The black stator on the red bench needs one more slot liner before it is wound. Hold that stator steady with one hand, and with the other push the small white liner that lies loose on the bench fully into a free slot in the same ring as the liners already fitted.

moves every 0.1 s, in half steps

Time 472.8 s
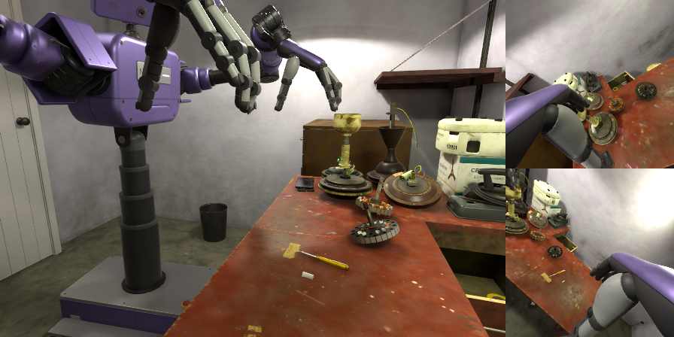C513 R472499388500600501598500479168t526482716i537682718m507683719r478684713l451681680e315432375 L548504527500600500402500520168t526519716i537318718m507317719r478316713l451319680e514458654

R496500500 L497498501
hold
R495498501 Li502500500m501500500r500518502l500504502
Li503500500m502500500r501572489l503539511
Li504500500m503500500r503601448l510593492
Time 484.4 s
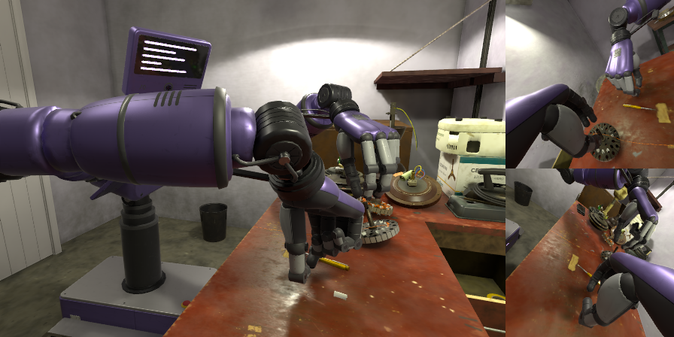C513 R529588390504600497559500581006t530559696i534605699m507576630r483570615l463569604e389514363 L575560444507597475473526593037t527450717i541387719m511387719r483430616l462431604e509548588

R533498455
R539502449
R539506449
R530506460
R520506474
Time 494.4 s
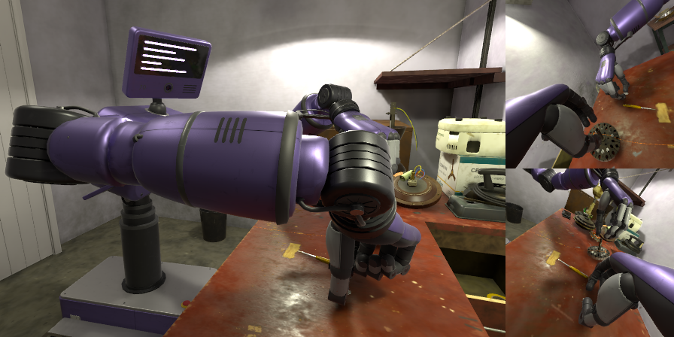C513 R546592384497599514562491578006t530559696i537606698m502576630r482570616l462569604e415516370 L575560444507597475473526593037t527450717i541387719m511387719r483430616l462431604e509548588

R500496504
R500496507
R500494507
R500494504
R499494502i499499500
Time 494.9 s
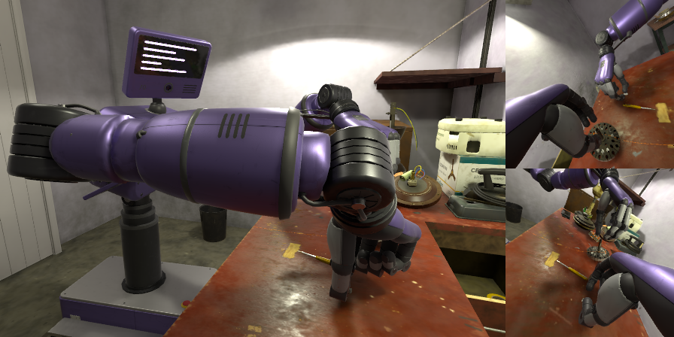C513 R547591385497599514562491578006t530559696i537606698m503576630r482570616l462569604e415515371 L575560444507597475473526593037t527450717i541387719m511387719r483430616l462431604e509548588

R496496500
R485494489492500498500
R476492477484500495500r501500500
R481490482487500495500
hold
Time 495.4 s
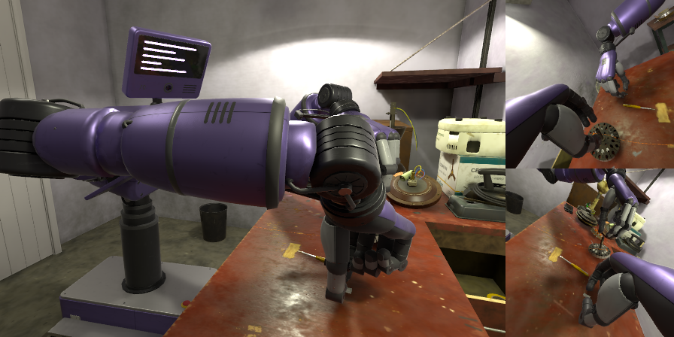C513 R544590381500600506562496578006t530559696i537606698m503576630r483570616l462569604e410513369 L575560444506597475473526593037t527450717i541387719m511387719r483430616l462431604e509548588

R498500499500500500500
hold
hold
hold
R496496502
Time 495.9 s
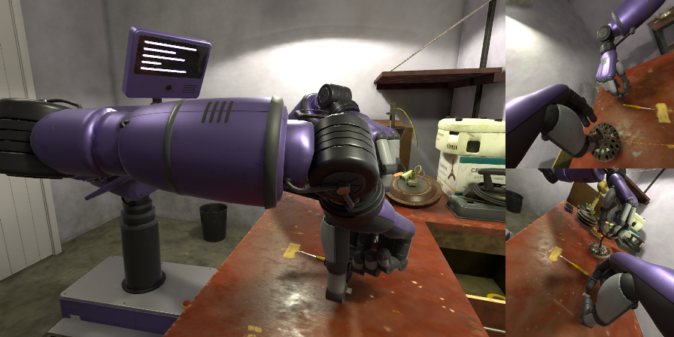C513 R544590380500600506562496578006t530559696i537606698m503576630r483570616l463569604e410513369 L575560444507597475473526593037t527450717i541387719m511387719r483430616l462431604e509548588

hold
hold
hold
R504498500506500510500t500503500i500498500 L496502500502504501500
R511502497513500521500t500501499i500499499 L498512496502506501500e494474487
